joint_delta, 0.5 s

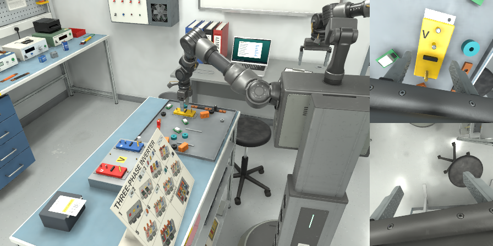R joints 154 -7 -134 95 -28 59 -160, 456 -3 348, 0 0 -100, 0 100 0, 110. L joints -42 129 -14 90 -28 28 19, 415 653 59, 0 0 -100, 99 -15 0, 70. Torso joints 715. Base. Camera -1039 315 928, 81 19 -55, 21 -98 -3

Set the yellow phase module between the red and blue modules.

L460487519490513482501500 B500500500
